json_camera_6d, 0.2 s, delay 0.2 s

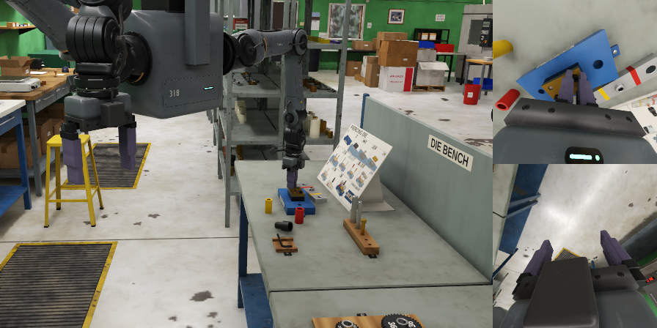R -239 7 810, -3 96 29, -61 22 -76, 94. L 185 84 1980, -3 96 29, 55 -23 80, 12. Base. Camera 730, 3 -96 -29
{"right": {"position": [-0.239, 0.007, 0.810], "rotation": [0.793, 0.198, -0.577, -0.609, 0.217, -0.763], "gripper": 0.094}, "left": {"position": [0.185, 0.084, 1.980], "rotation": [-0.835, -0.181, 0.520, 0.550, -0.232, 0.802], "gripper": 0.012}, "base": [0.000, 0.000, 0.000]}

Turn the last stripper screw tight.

{"right": {"position": [-0.239, 0.007, 0.810], "rotation": [0.793, 0.198, -0.577, -0.609, 0.217, -0.763], "gripper": 0.094}, "left": {"position": [0.184, 0.084, 1.980], "rotation": [-0.101, -0.293, 0.951, 0.995, -0.006, 0.104], "gripper": 0.000}, "base": [0.000, 0.000, 0.000]}
